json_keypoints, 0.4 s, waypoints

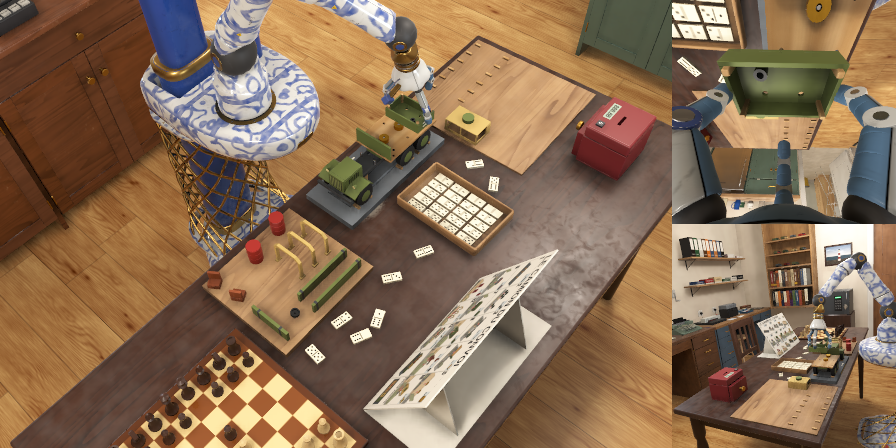R 427 249 189, 2 27 -96, -86 49 12, 103, tips 0 -67 146, 56 33 146, -41 23 147. Base. Camera 1156 -804 1398, -42 42 -80, 76 65 -6
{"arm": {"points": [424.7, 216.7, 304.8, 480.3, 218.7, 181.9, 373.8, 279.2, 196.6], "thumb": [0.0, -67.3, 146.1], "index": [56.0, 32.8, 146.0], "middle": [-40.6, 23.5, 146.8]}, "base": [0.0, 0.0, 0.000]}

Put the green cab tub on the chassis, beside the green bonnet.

{"arm": {"points": [393.0, 106.7, 306.2, 442.5, 111.3, 184.0, 347.3, 164.2, 196.6], "thumb": [-1.0, -56.5, 147.1], "index": [45.6, 19.9, 147.1], "middle": [-42.6, 24.5, 146.9]}}
